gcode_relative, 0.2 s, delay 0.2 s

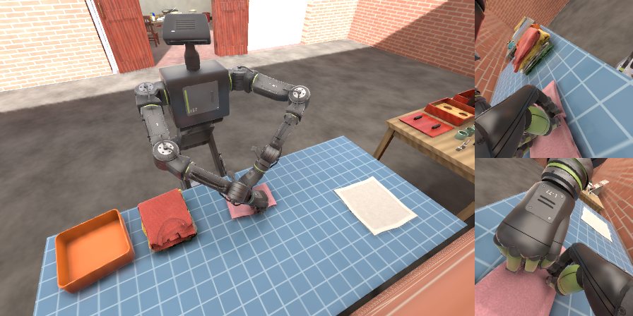R 522 61 800, -10 0 -99, 3 100 0, 2, tips 16 34 125, 21 51 126, 4 51 125, -13 47 122, -28 49 110. L 441 63 801, 10 1 -100, 2 100 1, 1, tips 13 -37 125, 21 -52 126, 5 -53 126, -13 -48 122, -28 -49 109. Base. Camera 990 -262 1607, -66 33 -68, 44 90 0

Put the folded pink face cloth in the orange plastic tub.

T1 G91 G1 X0.4 Y0.2 Z9.7 A0.0 B0.0 C0.0 S0.0
T2 G91 G1 X-0.2 Y0.2 Z9.0 A0.0 B0.0 C0.0 S0.0
